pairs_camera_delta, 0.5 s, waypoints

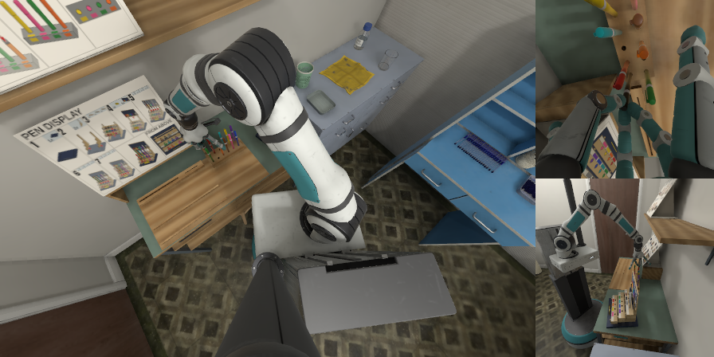R -300 -161 804, -8 27 96, -53 81 -27, 5, tips 0 -11 146, 100 -33 140, 6 8 147, -6 8 147, -100 -33 140. Base. Camera 1705, 0 -36 -93

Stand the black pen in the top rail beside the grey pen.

position x=+12 y=-23 z=-74 grip=-5 thumb thumb_x=+0 thumb_y=+7 thumb_z=-4 index index_x=+0 index_y=+0 index_z=+1 middle middle_x=-3 middle_y=-4 middle_z=-3 ring ring_x=+4 ring_y=-5 ring_z=-3 little little_x=+0 little_y=+0 little_z=+0 | base forward=+0 left=+0 turn_left=+0.0
